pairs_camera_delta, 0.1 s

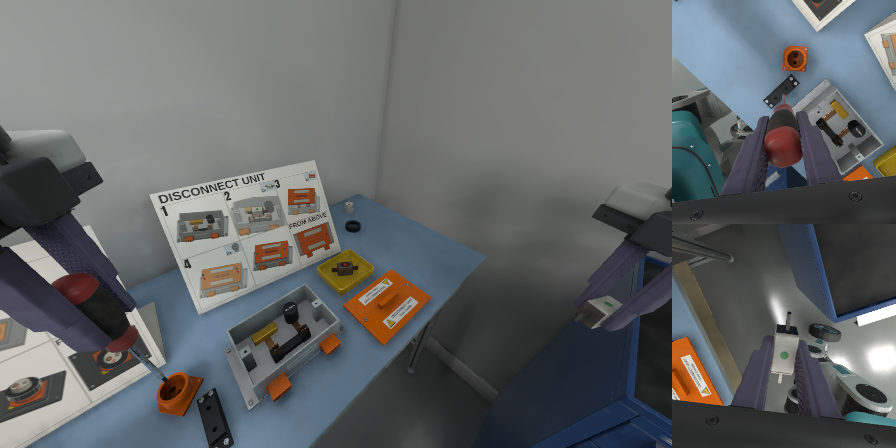R 371 121 314, -1 83 56, 22 55 -80, 23. L -232 96 224, 1 82 57, -10 -57 82, 29. Base. Camera 1344, 0 -82 -57

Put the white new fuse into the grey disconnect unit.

R: position x=-2 y=+7 z=+1 rotation rx=+0.0 ry=-1.2 rz=-1.4 grip=-23 | L: position x=+0 y=+0 z=+0 grip=-29 | base forward=+0 left=+0 turn_left=+0.0
